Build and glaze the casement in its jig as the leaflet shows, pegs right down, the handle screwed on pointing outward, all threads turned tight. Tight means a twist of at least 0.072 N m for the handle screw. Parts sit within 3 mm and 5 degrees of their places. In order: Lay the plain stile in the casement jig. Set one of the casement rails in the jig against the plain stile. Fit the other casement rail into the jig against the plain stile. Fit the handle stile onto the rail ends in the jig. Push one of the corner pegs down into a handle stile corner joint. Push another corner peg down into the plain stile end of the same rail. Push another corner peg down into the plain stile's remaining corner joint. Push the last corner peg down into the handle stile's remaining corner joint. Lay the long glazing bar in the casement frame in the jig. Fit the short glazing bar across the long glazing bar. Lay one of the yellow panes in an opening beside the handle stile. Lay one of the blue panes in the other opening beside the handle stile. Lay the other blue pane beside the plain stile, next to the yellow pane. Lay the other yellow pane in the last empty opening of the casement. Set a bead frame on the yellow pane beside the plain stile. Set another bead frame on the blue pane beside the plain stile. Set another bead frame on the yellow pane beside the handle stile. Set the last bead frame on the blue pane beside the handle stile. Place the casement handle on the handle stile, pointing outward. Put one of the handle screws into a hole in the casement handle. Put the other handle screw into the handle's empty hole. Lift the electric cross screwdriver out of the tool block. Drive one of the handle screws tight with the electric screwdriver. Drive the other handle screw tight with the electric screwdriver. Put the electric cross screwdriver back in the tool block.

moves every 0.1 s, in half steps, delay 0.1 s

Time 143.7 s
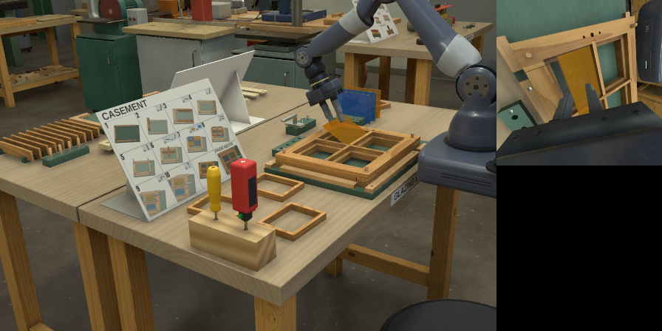C522 R563638673538588472570452447026e595530653

R492522507
R493510506
R493502506
R493500506
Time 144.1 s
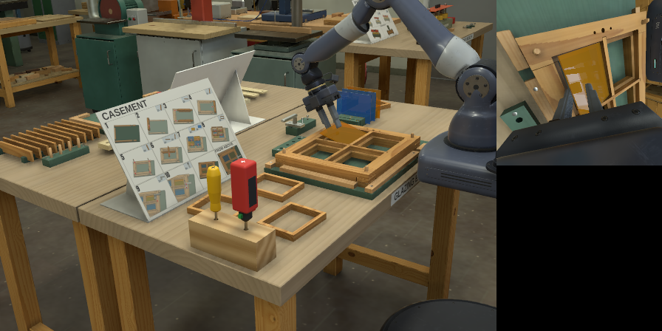C522 R561642674538588472570452447026e592535655

R492498507
R493498506
hold
hold
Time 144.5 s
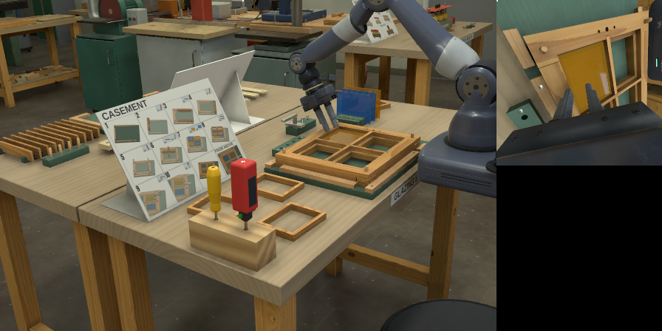C522 R559643676538588472570452447026e591536656

hold
R503476503502502499500
R505454509504506499500
R512440528510516499500
R522438548517528501500
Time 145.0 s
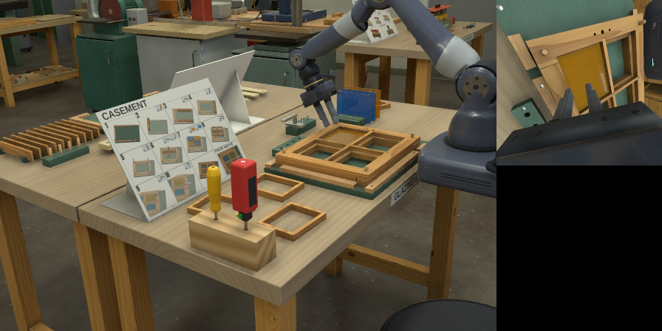C522 R559638676538588472569453445026e593534655

R533446570523542501500
R538460585527552500500
R542478594530558502500
R543494598530560504500
